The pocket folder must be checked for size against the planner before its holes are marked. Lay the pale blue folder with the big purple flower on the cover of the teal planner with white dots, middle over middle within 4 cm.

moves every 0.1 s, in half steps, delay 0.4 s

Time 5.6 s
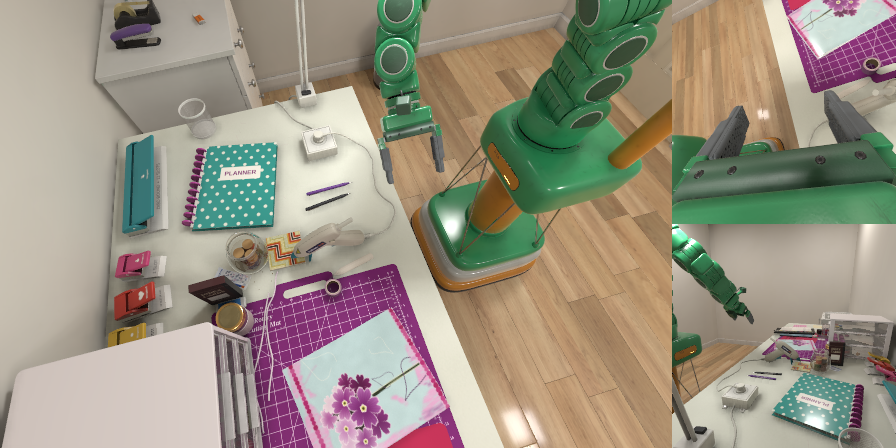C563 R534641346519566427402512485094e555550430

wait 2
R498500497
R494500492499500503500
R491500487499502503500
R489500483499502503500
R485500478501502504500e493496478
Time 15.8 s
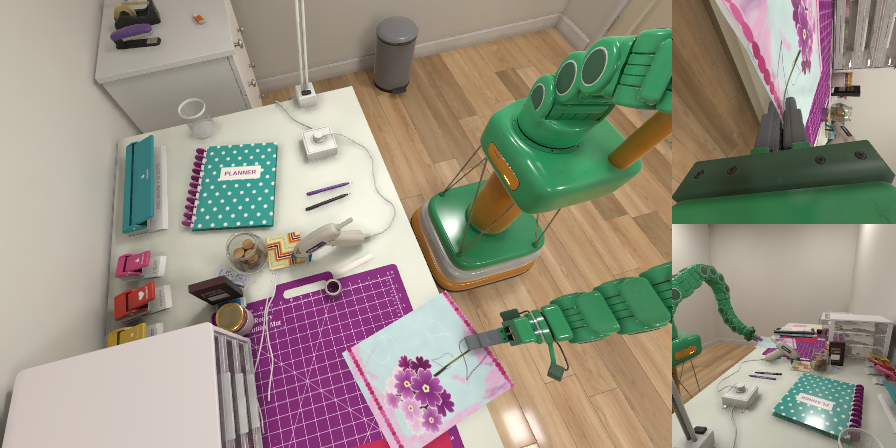C563 R565695268411542482459409492007e645602285

R494436499e497438521
R491412497e493418529
R486400497e486408533
R479396497499502503500e477406535
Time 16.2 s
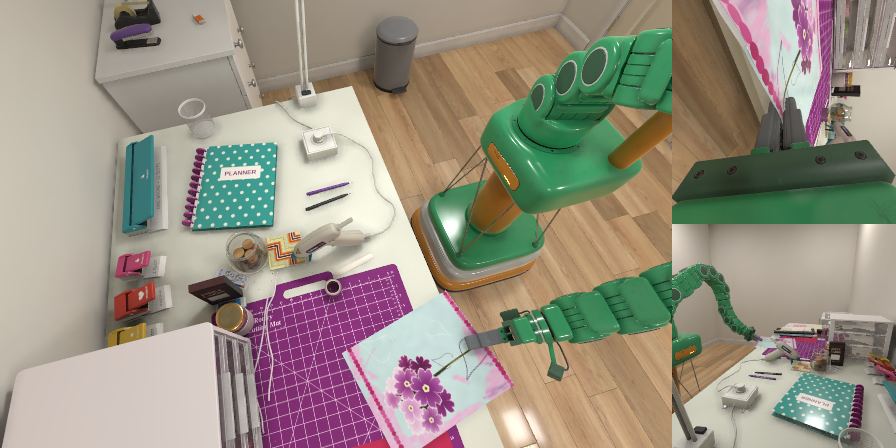C563 R565695268411542482459409492007e645602285

R472396495499504503500e470412535
R468394492499504503500
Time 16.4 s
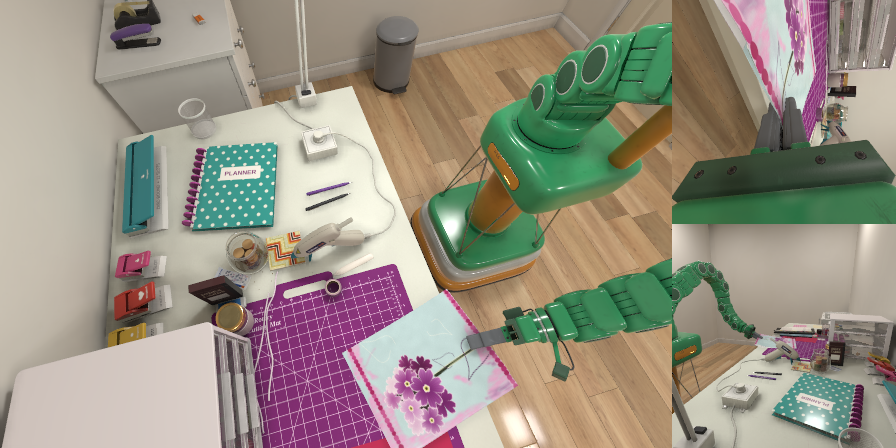C563 R564686268411542482458409492007e644591289

R465394495499502506500
R463396503499502506500
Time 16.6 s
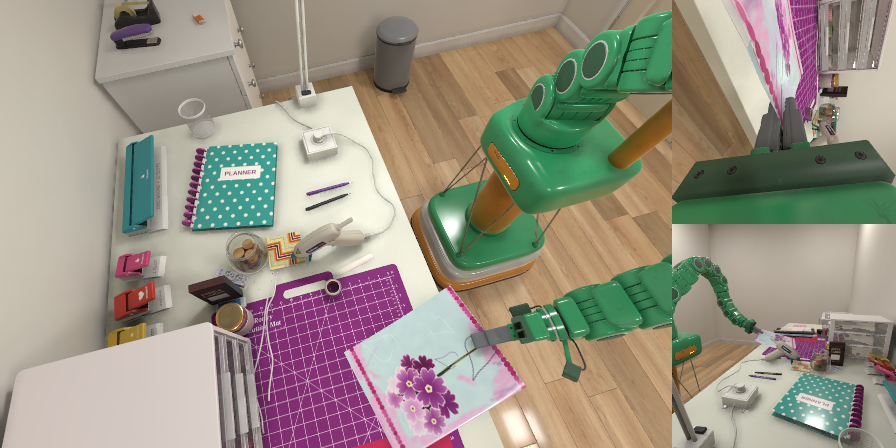C563 R563677268411543482458410491007e643585291

R462396509499504506500
R463398520
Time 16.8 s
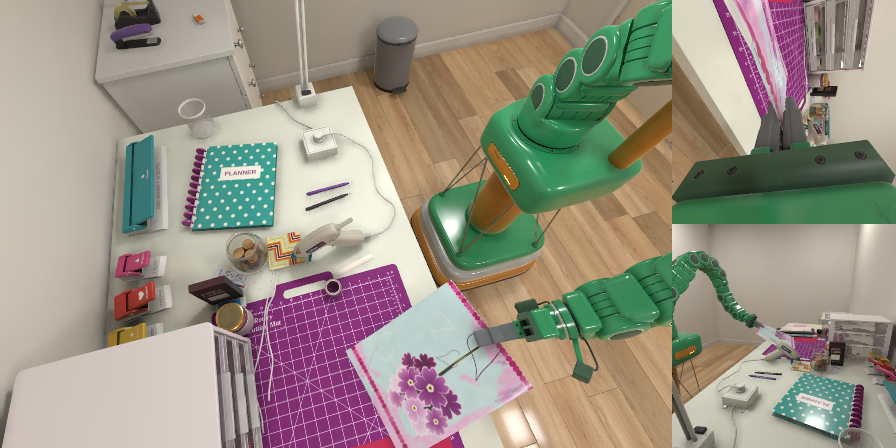C563 R560666267411542483459409492007e640575295

R466396528499504506500e479430558
R467400537501506504500e483436560
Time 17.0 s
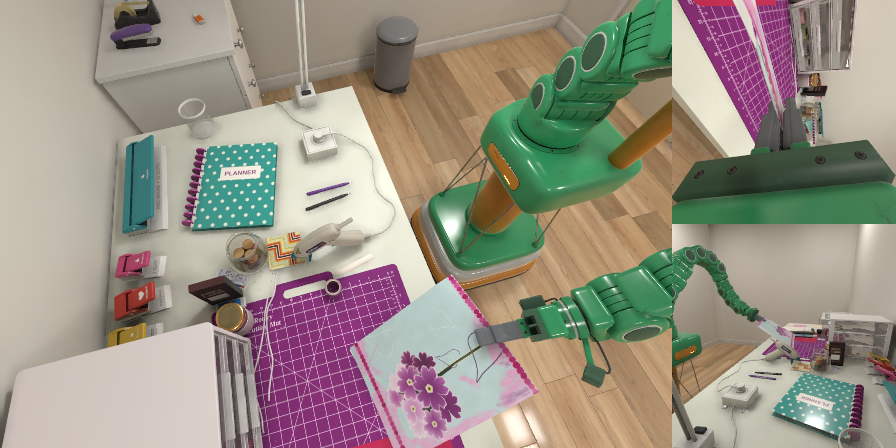C563 R556654267410541484460409493007e636566300

R466402542501506504500
R461414550499504503500
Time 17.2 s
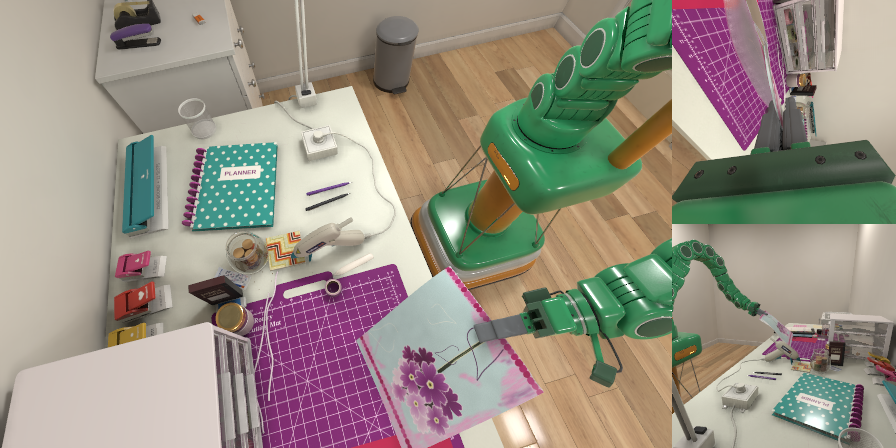C563 R551640268409540485461408494007e630553309

R454420560498504504500
R447436567499506503500
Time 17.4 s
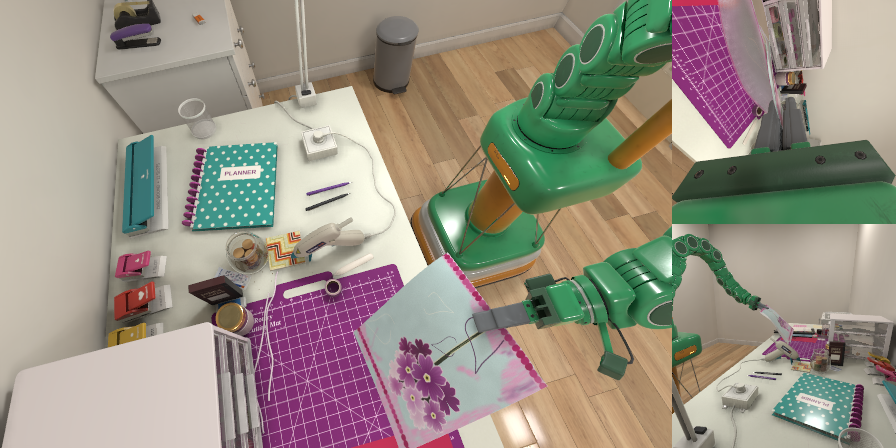C563 R548631271409539486462408494007e629549312

R439450575499508503500
R432470578499506503500e471482546
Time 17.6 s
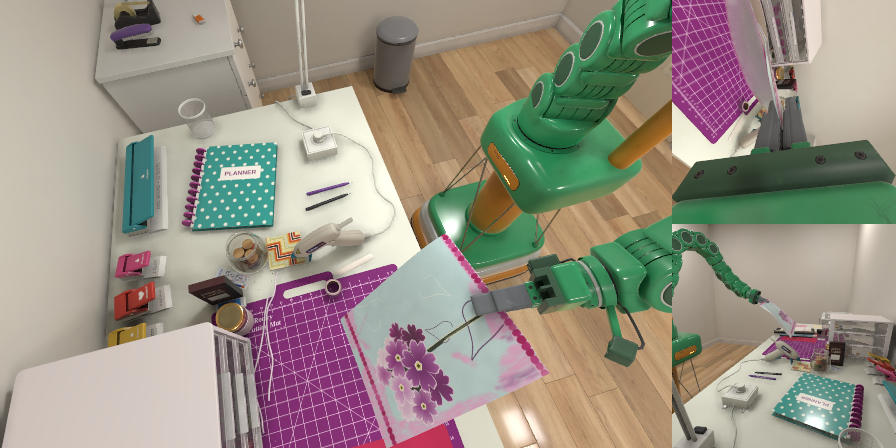C563 R543618277408538488463407495007e625538324

R428484583501506502500e471490539
R426492584500508500500e467494537
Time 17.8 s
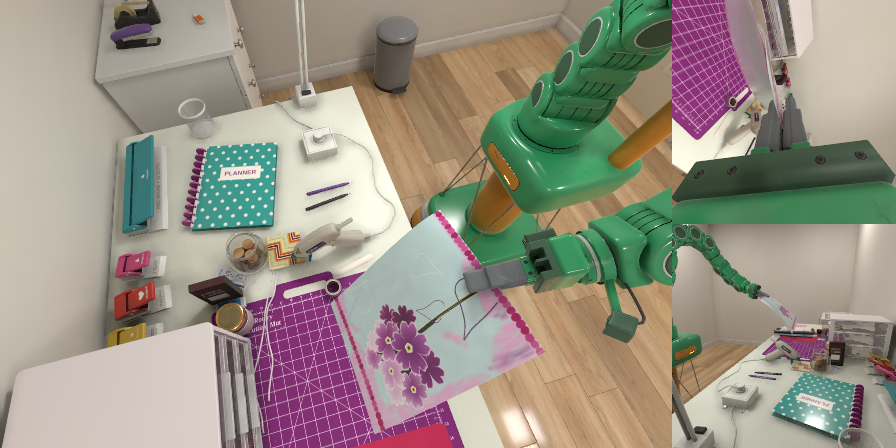C563 R539612282408537489463407496007e623535328

R426498584500508500500
R426498584500506500500
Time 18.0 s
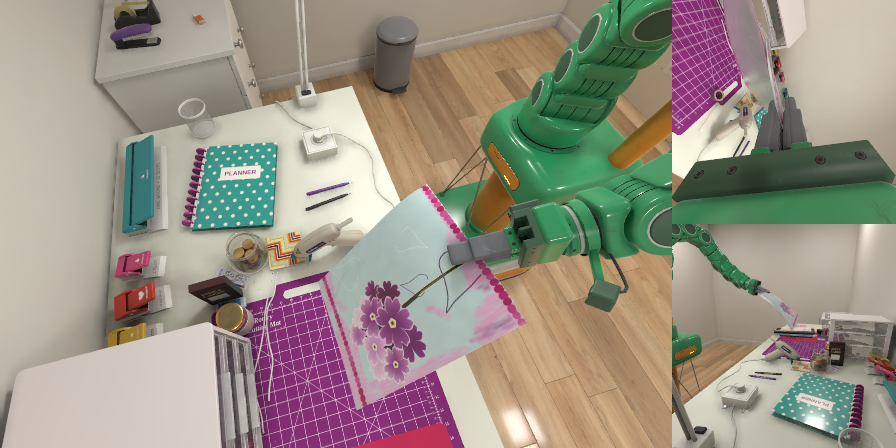C563 R531606293407536492464407497007e618531337

R425498582500506500500
R424498580500508500500e458502524
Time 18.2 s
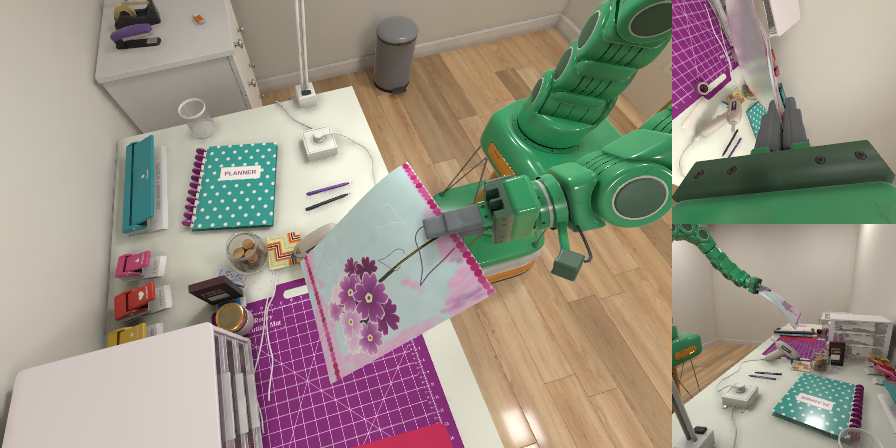C563 R525604299407536493464407497007e616530339

R424500578500508500500e453504520
R423502579500508500500e445504523
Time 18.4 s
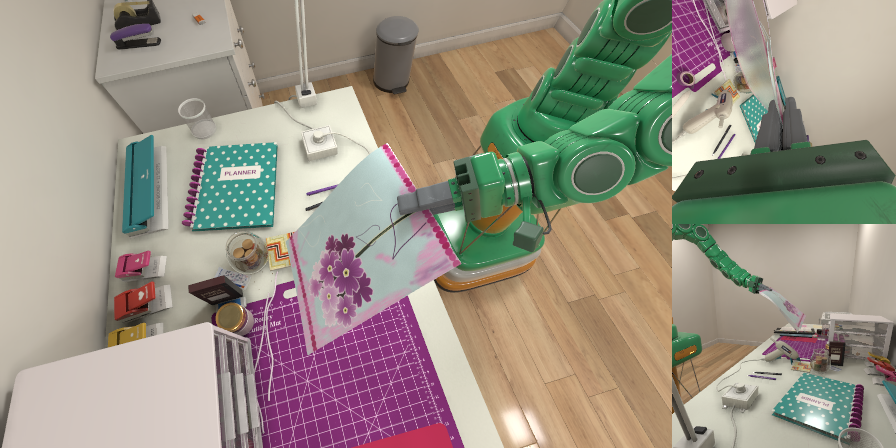C563 R516604309407536496464407498007e612530343

R420502578500510500500
R419506574500510500500
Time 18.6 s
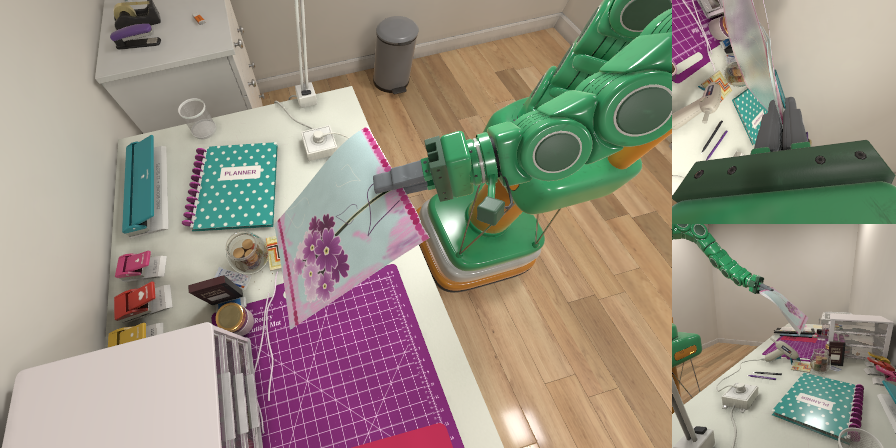C563 R508604318407536498464407499007e607530347

R418508572500510500500
R417510573500512500500
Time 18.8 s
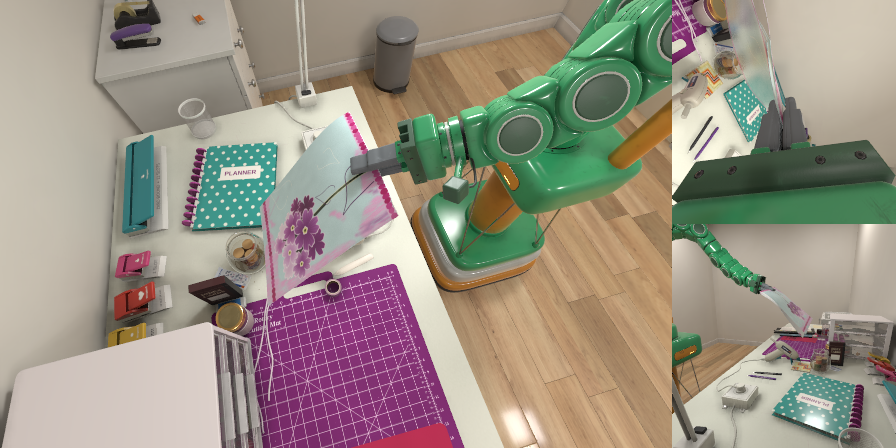C563 R497604329407536501464407500007e599531351

R418512572498512501500e426516523
R417514570498512501500
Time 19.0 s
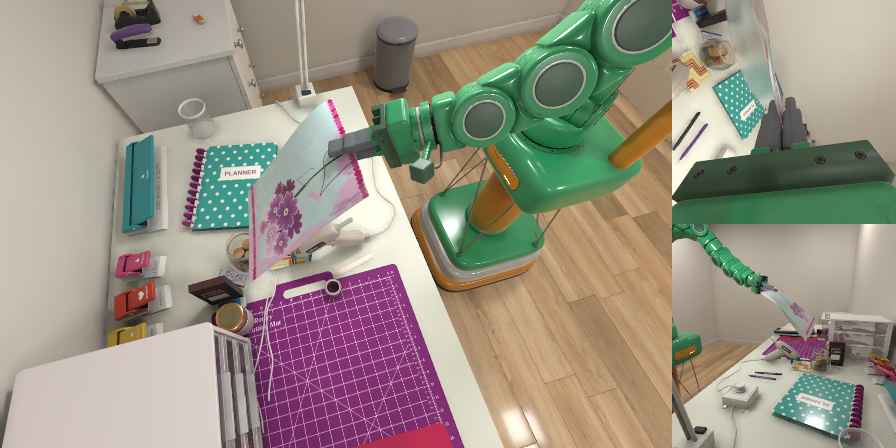C563 R491604336407537504463407501007e595531352

R415514567500512500500
R413516568500512500500
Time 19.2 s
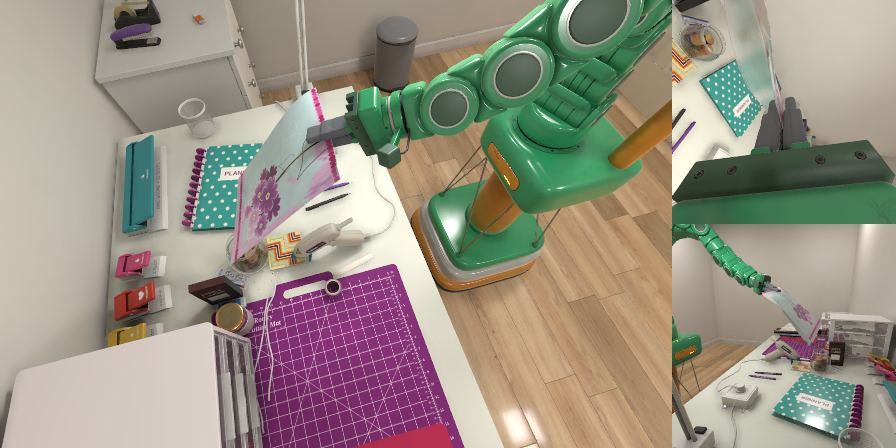C563 R481605344407537508463407503007e587532355

R416522569501512502500
R422534563501510502500
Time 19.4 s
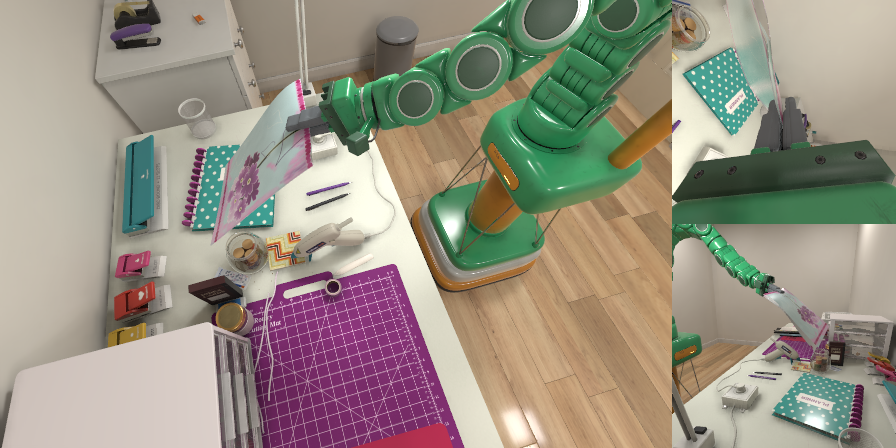C563 R470607354408537513463407505007e575534359

R428548558498508501500
R445566547498506501500e427552520
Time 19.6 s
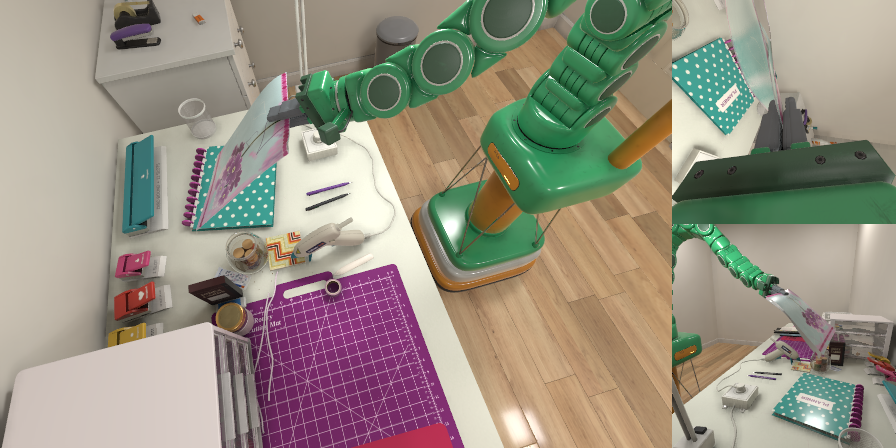C563 R460609362409538517463407507007e565536362

R457584534
R471578522
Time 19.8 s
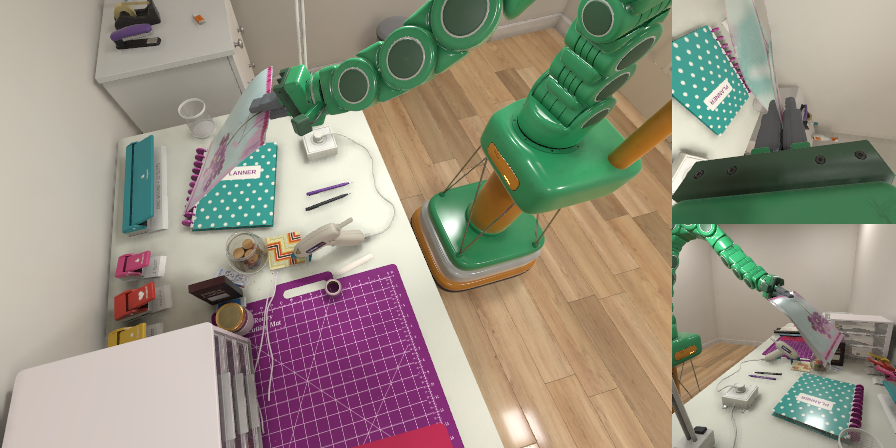C563 R453611368410538521463407508007e561538364

R483566514
R492538506
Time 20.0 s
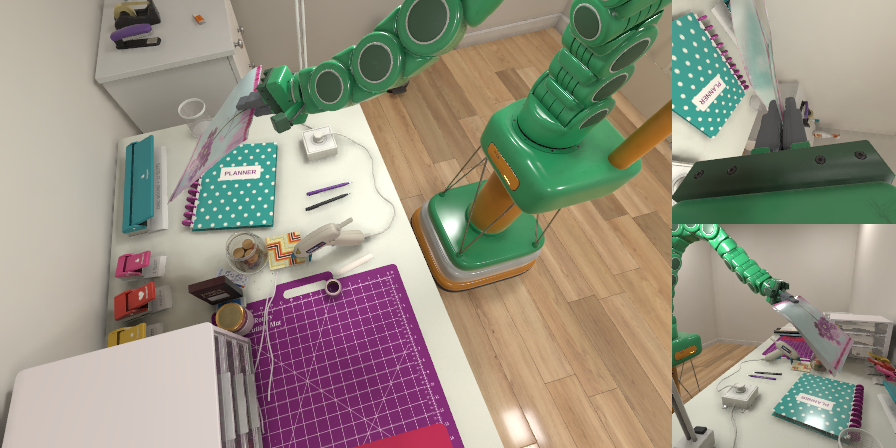C563 R445616374410538523463407510007e552542368

hold
hold
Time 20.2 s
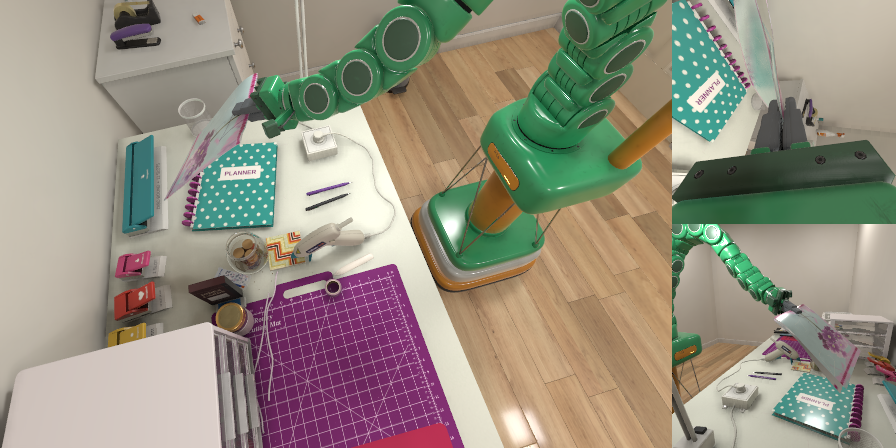C563 R440625379411538525464407510007e544549370

hold
hold
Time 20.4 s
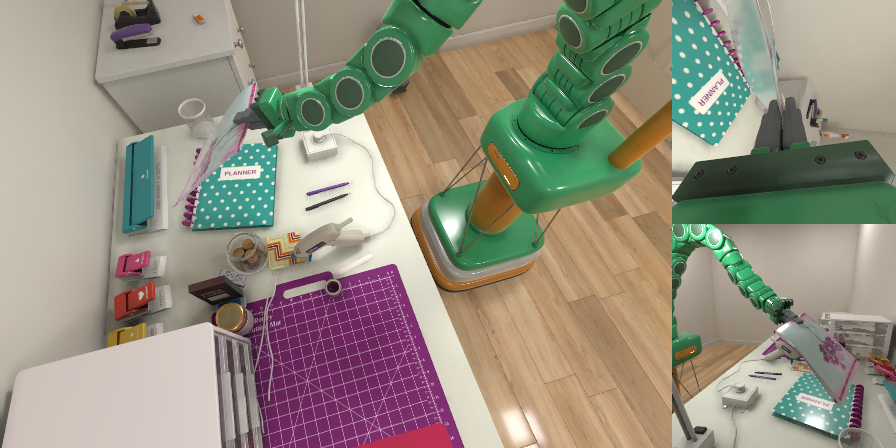C563 R438633381411538524464407510007e539554372

hold
hold
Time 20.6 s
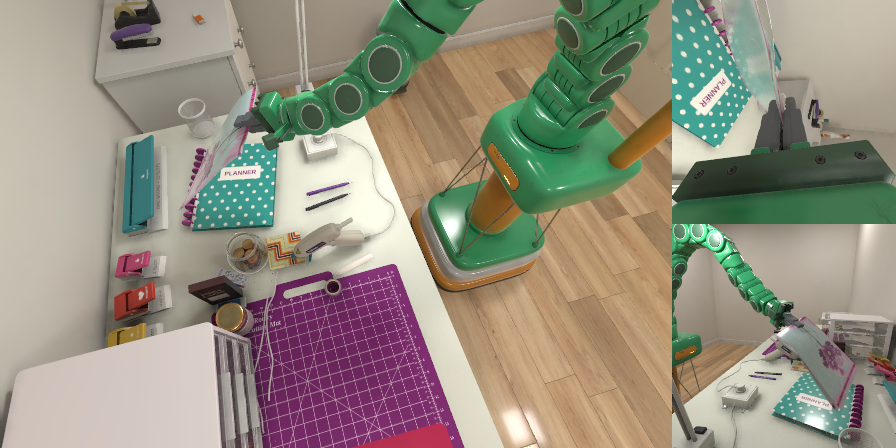C563 R438634381411538524464407510007e538555372

hold
hold
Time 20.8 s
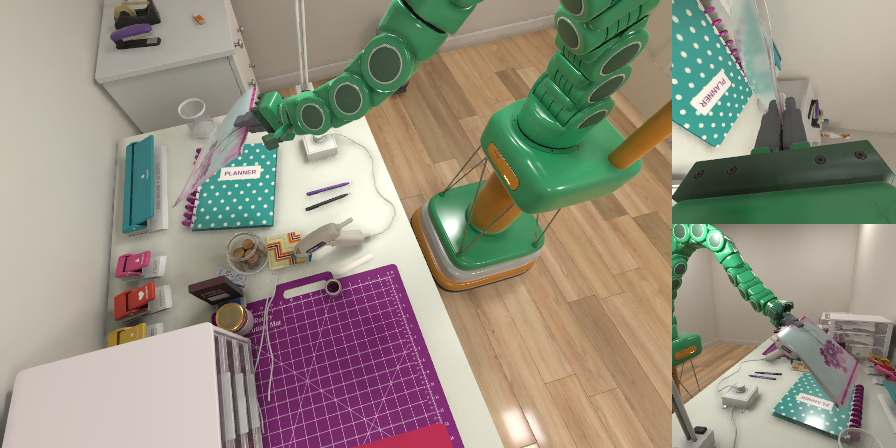C563 R438634381411538524464407510007e538555372

hold
hold
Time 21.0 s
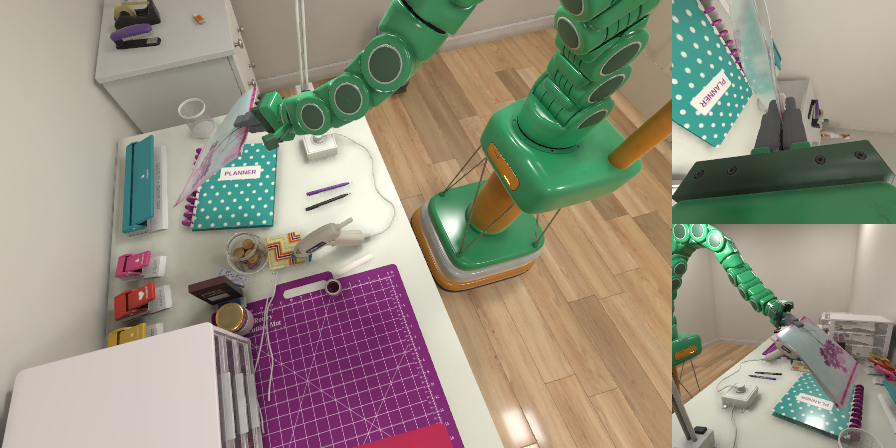C563 R438634381411538524464407510007e538555372

hold
hold
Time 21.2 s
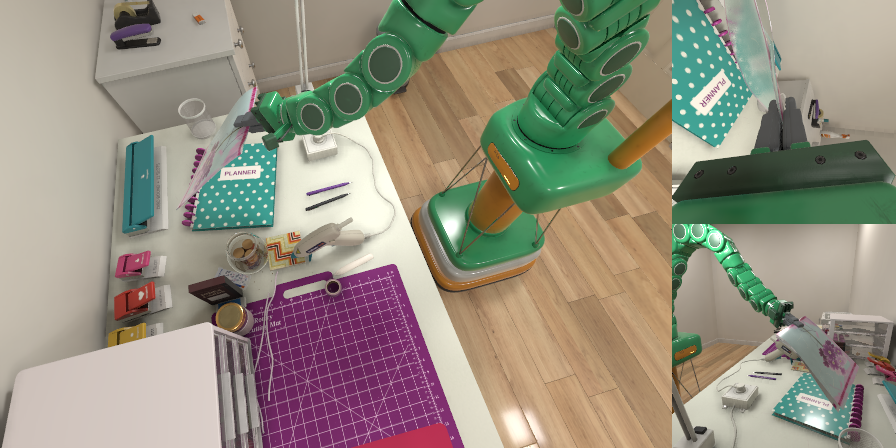C563 R438634381411538524464407510007e538555372

hold
hold
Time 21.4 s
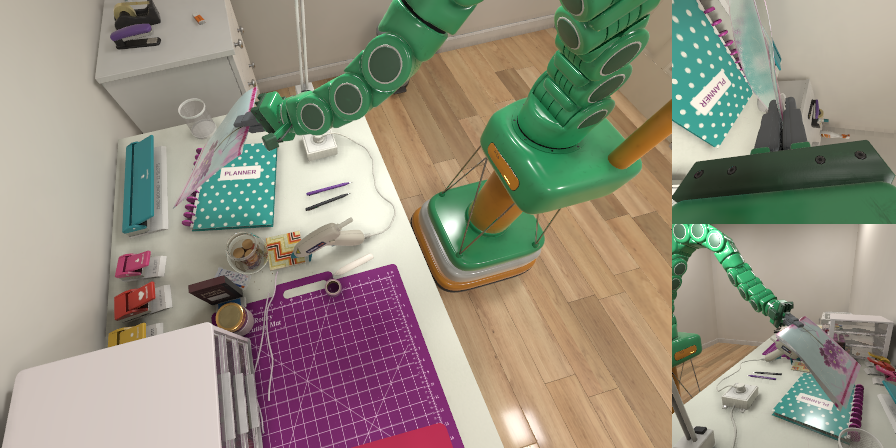C563 R438634381411538524464407510007e538555372

hold
hold
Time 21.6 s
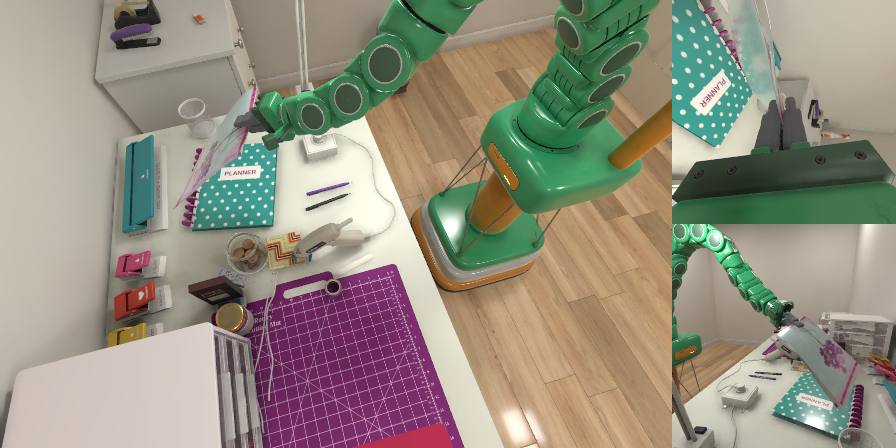C563 R438634381411538524464407510007e538555372

R495528503
R492558506
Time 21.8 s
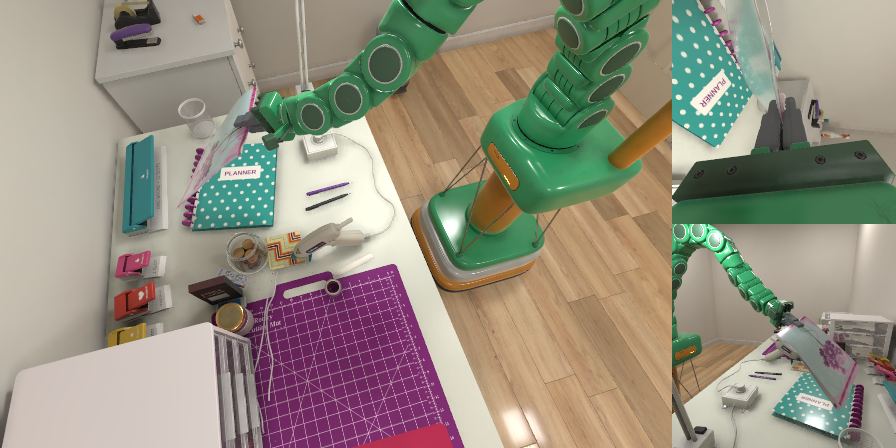C563 R438634381411538524464407510007e538555372

R493578504
R495590503499500496500e462562494
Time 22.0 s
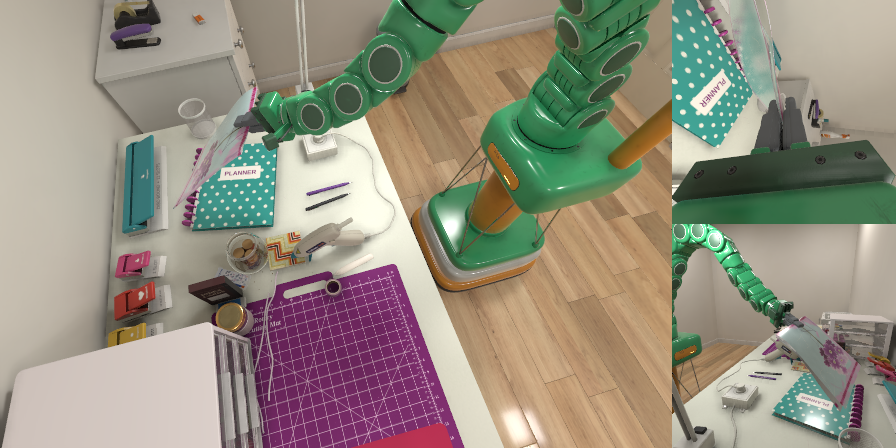C563 R438634381411538524464407510007e538555372

R499592503498500494500
R507592503497500492500
